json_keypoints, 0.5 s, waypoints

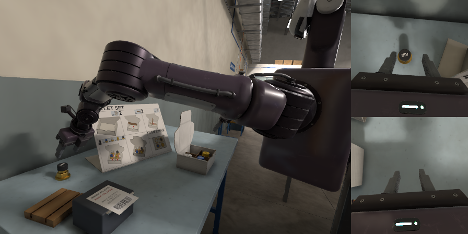R 556 -349 133, 42 24 -88, 49 -87 0, 42. L 701 444 107, 55 18 -82, 33 -94 1, 58. Base. Camera -32 621 391, 69 -70 -18, -70 -71 8
{"right": {"points": [506.0, -377.8, 238.2, 541.2, -322.3, 133.1, 571.4, -376.6, 133.0]}, "left": {"points": [634.9, 422.9, 205.3, 713.3, 407.7, 107.6, 687.8, 481.2, 106.7]}, "base": [0.0, 0.0, 0.000]}

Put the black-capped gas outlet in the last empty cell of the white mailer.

{"right": {"points": [505.7, -378.1, 238.3, 540.8, -322.5, 133.3, 571.1, -376.8, 133.0]}, "left": {"points": [646.1, 439.0, 184.1, 726.1, 426.7, 87.4, 699.1, 499.7, 87.1]}}
